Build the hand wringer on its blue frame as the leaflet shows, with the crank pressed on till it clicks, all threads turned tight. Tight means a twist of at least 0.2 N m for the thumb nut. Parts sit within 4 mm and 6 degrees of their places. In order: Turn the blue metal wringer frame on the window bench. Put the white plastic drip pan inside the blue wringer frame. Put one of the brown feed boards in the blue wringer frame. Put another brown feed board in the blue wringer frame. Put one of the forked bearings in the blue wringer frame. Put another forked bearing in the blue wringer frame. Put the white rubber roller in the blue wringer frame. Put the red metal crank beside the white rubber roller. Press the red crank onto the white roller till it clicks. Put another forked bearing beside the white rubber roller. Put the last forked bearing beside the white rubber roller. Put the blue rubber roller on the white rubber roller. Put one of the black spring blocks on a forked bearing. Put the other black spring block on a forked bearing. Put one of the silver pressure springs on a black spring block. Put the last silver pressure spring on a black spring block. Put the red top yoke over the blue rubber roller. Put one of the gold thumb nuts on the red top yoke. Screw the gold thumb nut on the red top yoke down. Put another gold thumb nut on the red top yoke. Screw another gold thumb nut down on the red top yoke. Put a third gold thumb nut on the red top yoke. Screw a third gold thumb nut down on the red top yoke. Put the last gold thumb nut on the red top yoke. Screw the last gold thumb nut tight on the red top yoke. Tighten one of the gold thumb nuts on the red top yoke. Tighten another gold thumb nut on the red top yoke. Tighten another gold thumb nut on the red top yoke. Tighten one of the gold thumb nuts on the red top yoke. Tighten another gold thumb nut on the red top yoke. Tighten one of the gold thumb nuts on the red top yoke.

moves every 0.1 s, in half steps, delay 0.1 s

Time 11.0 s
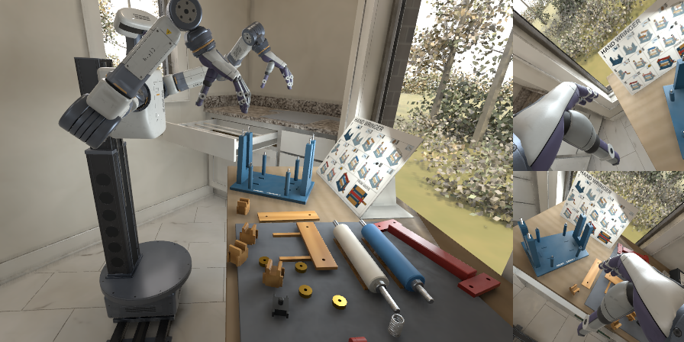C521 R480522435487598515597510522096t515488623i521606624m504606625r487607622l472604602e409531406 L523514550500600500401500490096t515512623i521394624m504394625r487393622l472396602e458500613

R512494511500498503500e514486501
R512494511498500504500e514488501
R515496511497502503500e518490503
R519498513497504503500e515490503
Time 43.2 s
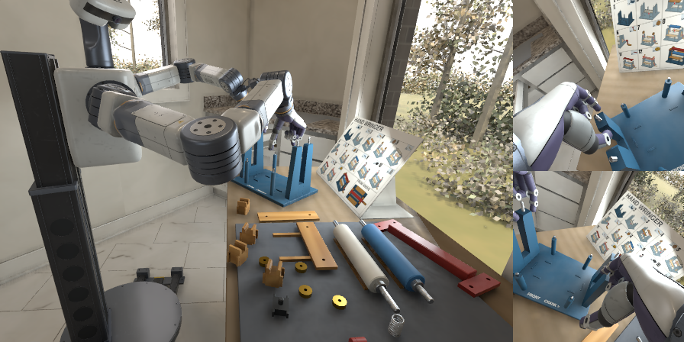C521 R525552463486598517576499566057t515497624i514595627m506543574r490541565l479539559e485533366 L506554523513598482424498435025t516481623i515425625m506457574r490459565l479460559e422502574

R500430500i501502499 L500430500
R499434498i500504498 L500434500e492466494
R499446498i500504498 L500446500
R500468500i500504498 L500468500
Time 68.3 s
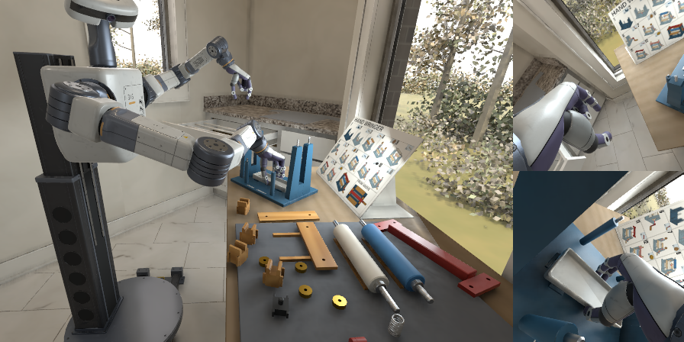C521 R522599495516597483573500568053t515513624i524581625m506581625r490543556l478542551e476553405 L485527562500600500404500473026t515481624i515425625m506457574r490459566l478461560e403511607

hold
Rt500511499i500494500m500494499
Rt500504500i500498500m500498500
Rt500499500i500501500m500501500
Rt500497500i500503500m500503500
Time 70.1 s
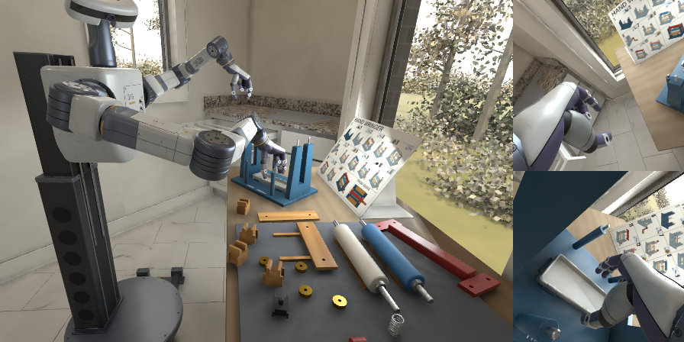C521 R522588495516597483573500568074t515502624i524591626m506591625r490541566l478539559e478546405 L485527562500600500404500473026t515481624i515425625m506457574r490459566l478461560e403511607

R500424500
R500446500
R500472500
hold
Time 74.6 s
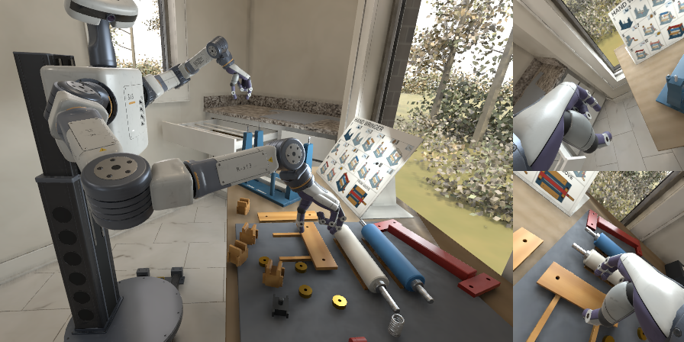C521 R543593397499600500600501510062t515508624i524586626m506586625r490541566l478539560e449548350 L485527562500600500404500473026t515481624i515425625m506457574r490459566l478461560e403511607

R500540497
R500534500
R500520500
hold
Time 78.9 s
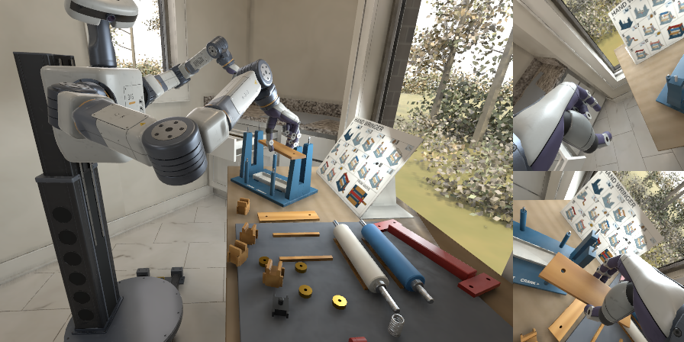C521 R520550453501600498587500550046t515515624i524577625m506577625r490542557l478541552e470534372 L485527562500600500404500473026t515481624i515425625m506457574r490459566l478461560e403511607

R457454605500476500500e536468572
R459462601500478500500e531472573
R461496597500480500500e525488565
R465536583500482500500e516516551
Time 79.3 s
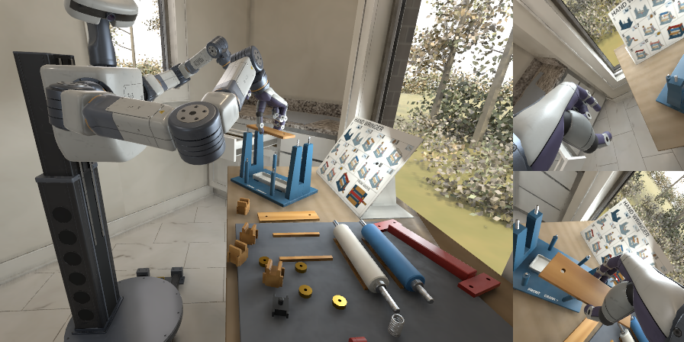C521 R512542472502600498578500562046t515515624i524577625m506577625r490542557l478541552e477529386 L485527562500600500404500473026t515481624i515425625m506457574r490459566l478461560e403510607

R478580555500488500500e505542525
R489602525
R498614504
R500606497
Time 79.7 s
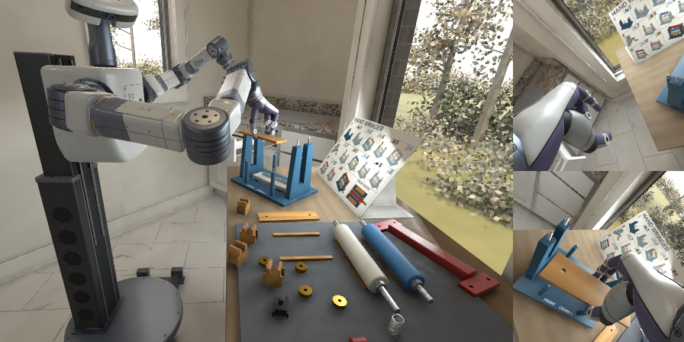C521 R508557482502600498574500568046t515515624i524577625m506577625r490542557l478541552e476538388 L485527562500600500404500473026t515481624i515425625m506457574r490459566l478461560e403510607

R500586500
R498562501
R500532500
hold
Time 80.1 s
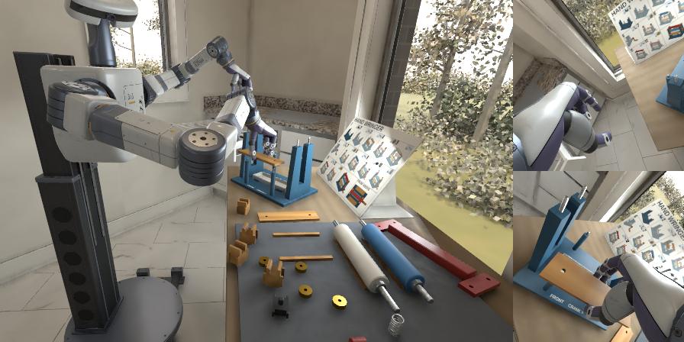C521 R508573482502600498574500568046t515515624i524577625m506577625r490542557l478541552e474545387 L485527562500600500404500473026t515481624i515425625m506457574r490459566l478461560e403511607

hold
hold
R500500500
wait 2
R500504500502500499500
R499506498
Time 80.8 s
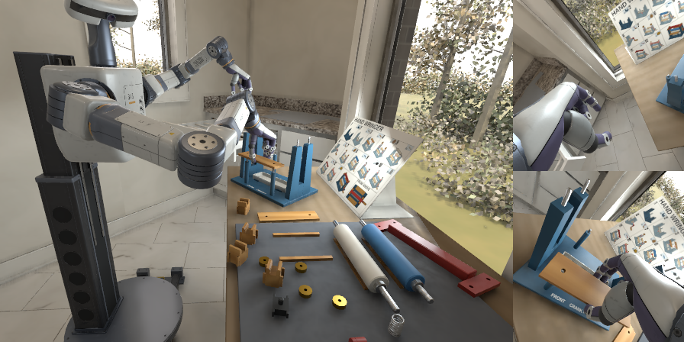C521 R508573482502600498574500568046t515515624i524577625m506577625r490542557l478541552e474546386 L485527562500600500404500473026t515481624i515425625m506457574r490459566l478461560e403511607

R499510498500500497500
R500508500
R501508502
R501506502
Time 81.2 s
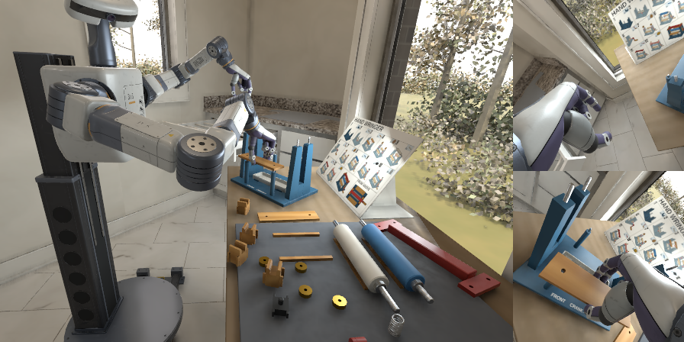C521 R508575481504600498574499568046t515515624i524577625m506577625r490542557l478541552e474547386 L485527562500600500404500473026t515481624i515425625m506457574r490459566l478461560e403511607

R498504501
R497504500
hold
R500502497
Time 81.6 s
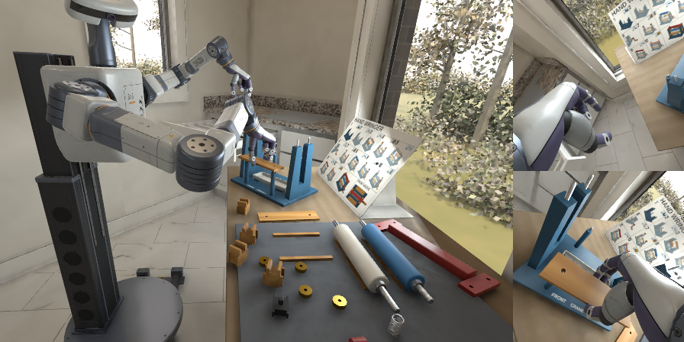C521 R508576482504600498574498568046t515515624i524577625m506577625r490542557l478541552e474547386 L485527562500600500404500473026t515481624i515425625m506457574r490459566l478461560e403511607

hold
R502502499
hold
R501502502
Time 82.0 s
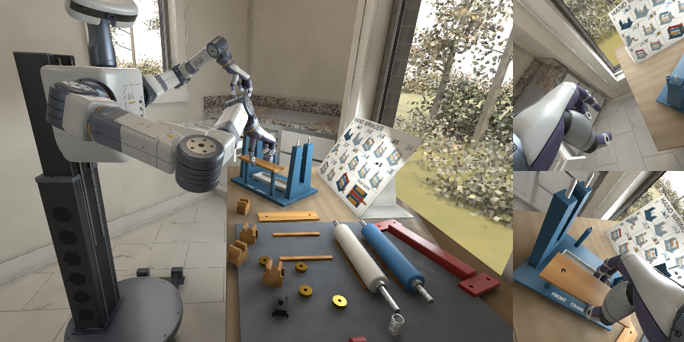C521 R508576481504600498574498568046t515515624i524577625m506577625r490542557l478541552e474547386 L485527562500600500404500473026t515481624i515425625m506457574r490459566l478461560e403511607

hold
hold
hold
R497504500502500499500
R497506500503500497500
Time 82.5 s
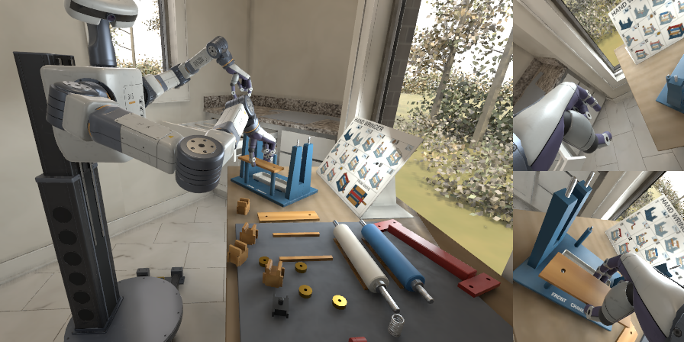C521 R508577481504600499574498568046t515515624i524577625m506577625r490542557l478541552e474548386 L485527562500600500404500473026t515481624i515425625m506457574r490459566l478461560e403511607

R499512498
R502512499
hold
R500504500
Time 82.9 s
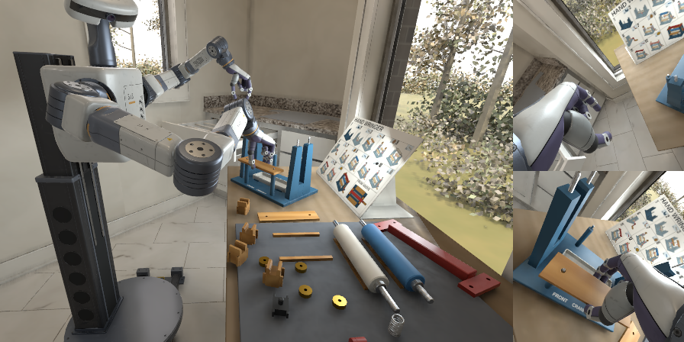C521 R508579481505600500574497568046t515515624i524577625m506577625r490542557l478541552e473549385 L485527562500600500404500473026t515481624i515425625m506457574r490459566l478461560e403511607

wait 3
Rt500504500i500498500m500498499
Rt499500500i500499500m500499500
Rt500498500i500502500m500502500
Rt500496500i500505500m500505500
Rt500492500i500509500m500510500r500500502l500500502
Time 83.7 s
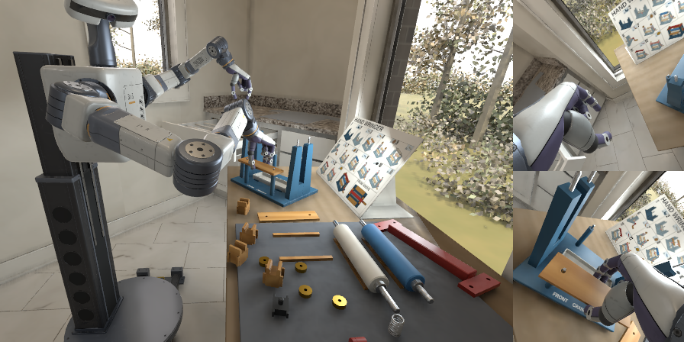C521 R508579481505600500574497568049t515513624i524578626m506578626r490542557l478541552e473549385 L485527562500600500404500473026t515481624i515425625m506457574r490459566l478461560e403511607

Rt500494500m500507500l500500503
Rt500497500r500499506l500500503
Ri500501500l501498504
Rr500499505
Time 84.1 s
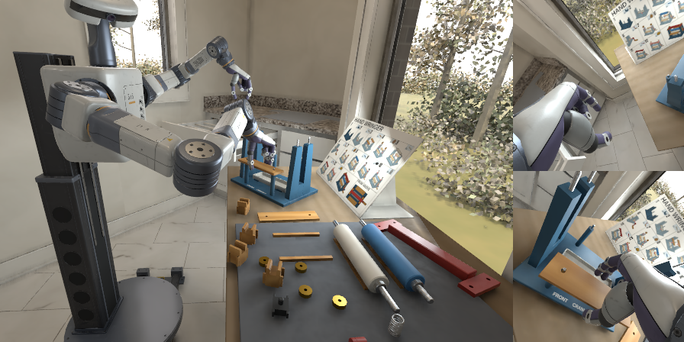C521 R508579481505600500574497568063t515507624i524586626m506586625r490541562l478541555e473549385 L485527562500600500404500473026t515481624i515425625m506457574r490459566l478461560e403511607

Rl501499503
R500494500
R500480500r500500501
R501464502l500500501
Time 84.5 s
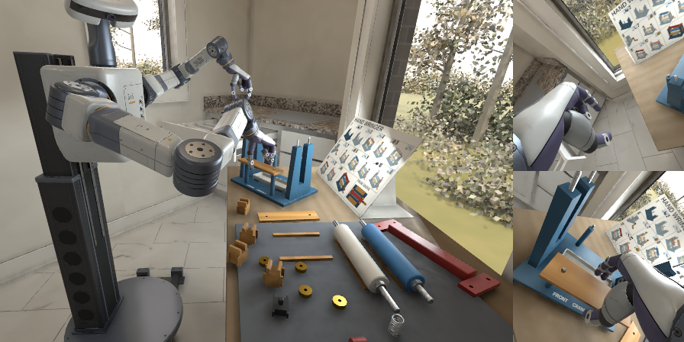C521 R508578481505600500574497568063t515508624i524586626m506586625r490540565l479539559e473549385 L485527562500600500404500473026t515481624i515425625m506457574r490459566l478461560e403511607

R501450502
R500448500
R500454500e508470501
R500468500
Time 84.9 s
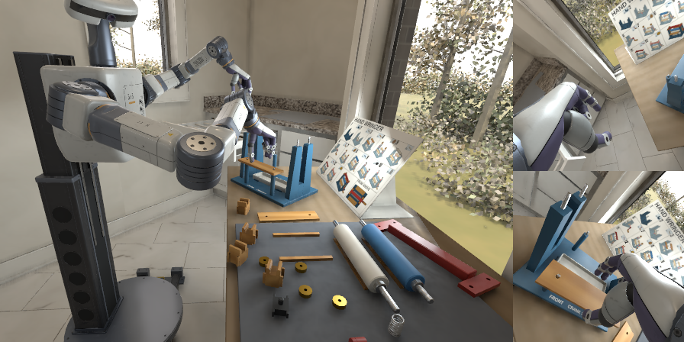C521 R508569481505600500574497568063t515508624i524586626m506586625r490540566l478539560e475544386 L485527562500600500404500473026t515481624i515425625m506457574r490459566l478461560e403511607

R500484500
hold
hold
R507490486500492500500
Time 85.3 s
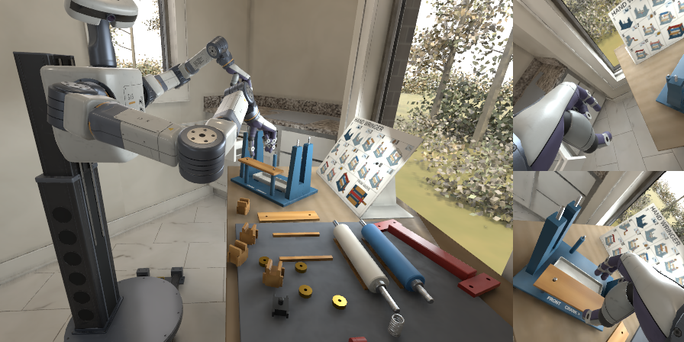C521 R508566481505600500574497568063t515508624i524586626m506586625r490540566l478539560e475542386 L485527562500600500404500473026t515481624i515425625m506457574r490459566l478461560e403511607

R516480472500482500500
R527468452498470501500
R531462441498464501500
R534456434498460501500
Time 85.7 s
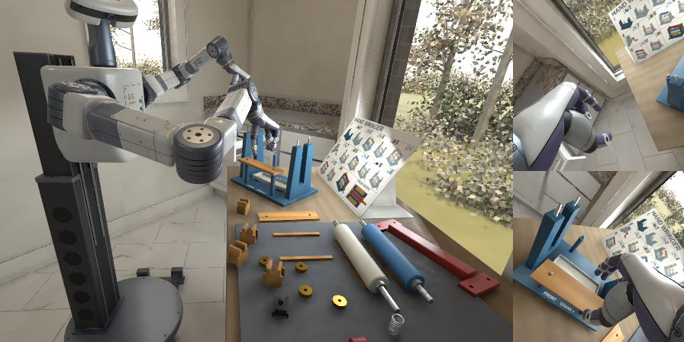C521 R512562476504600499564498577063t515508624i524586626m506586625r490540566l478539560e473540380 L485527562500600500404500473026t515481624i515425625m506457574r490459566l478461560e403511607

R534456434500458503500
R534454434500456503500
R535454435498458501500
R535456435498458501500
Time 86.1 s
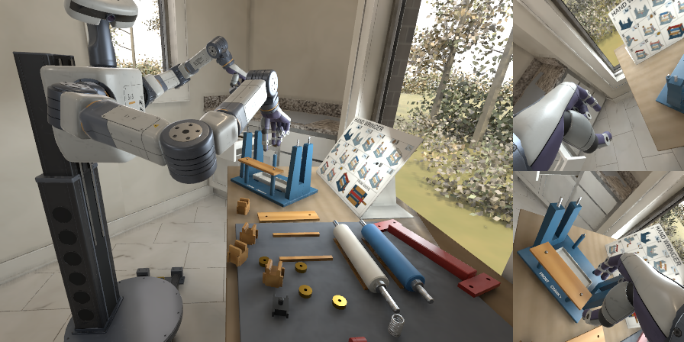C521 R518554463503600500541499591063t515508624i524586626m506586625r490540566l478539560e471536374 L485527562500600500404500473026t515481624i515425625m506457574r490459566l478461560e403511607

R535458435498458501500
R535462432498458501500
R536470434498458501500
R535488435498458501500
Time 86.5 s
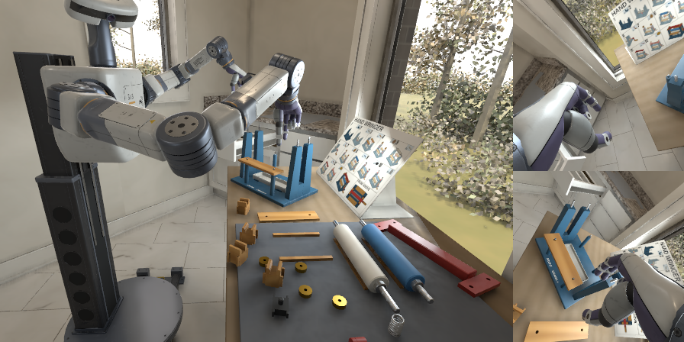C521 R524546451502600500515500599063t515508624i524586626m506586625r490540566l478539560e472533375 L485527562500600500404500473026t515481624i515425625m506457574r490459566l478461560e403511607

R535510438498458501500
R528546446498464501500
R523582458498474501500e498524501
R514610476498486501500
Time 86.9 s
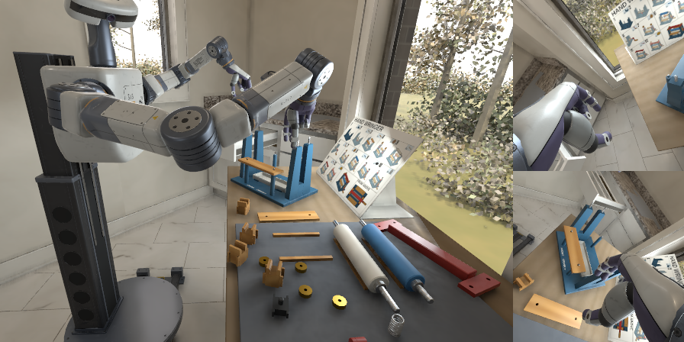C521 R530550439500600500490500599063t515508624i524586626m506586625r490540566l478539560e473534377 L485527562500600500404500473026t515481624i515425625m506457574r490459566l478461560e403511607

R507618489
R500620497500498500500
R500618500
R500614500
